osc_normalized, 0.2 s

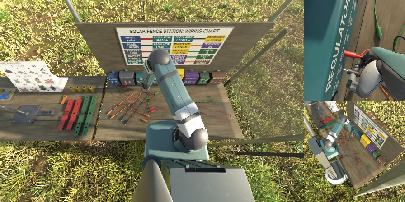R 579 274 66, 53 66 -53, -12 -57 -81, 2, tips 18 34 107, 18 56 108, 7 45 62. Base. Head 0 64. Camera 2 173 899, 44 0 -90, 0 -100 0

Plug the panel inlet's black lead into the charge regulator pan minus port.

[0.000, 0.005, 0.000, -0.002, 0.011, -0.003, 1.00, -0.005, -0.007, 0.001, -0.006, 0.007, 0.001, 0.000, 0.000, 0.000, 0.000, 0.000, 0.000, 0.000, 0.000]
